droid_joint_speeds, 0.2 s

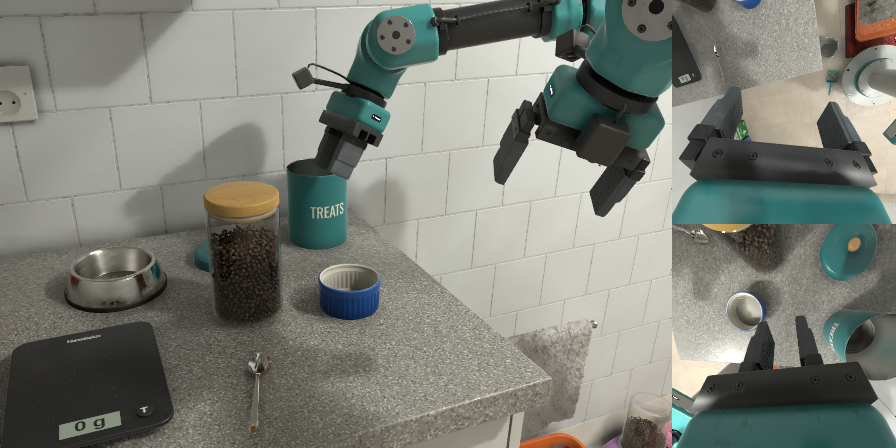R joints -10 48 55 -4 55 146, 836 -168 1092, 37 33 -87, 67 -74 0, 29. L joints -25 15 106 -15 44 125, 569 112 1177, 32 -29 -90, -95 -11 -30, 94. Camera 680 726 1374, 16 -91 -38, -99 -17 0

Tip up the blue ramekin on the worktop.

[-0.17, 0.00, 0.12, 0.19, 0.12, -0.51, 0.69, 0.00, 0.00, 0.00, 0.00, 0.00, 0.00, 0.00]
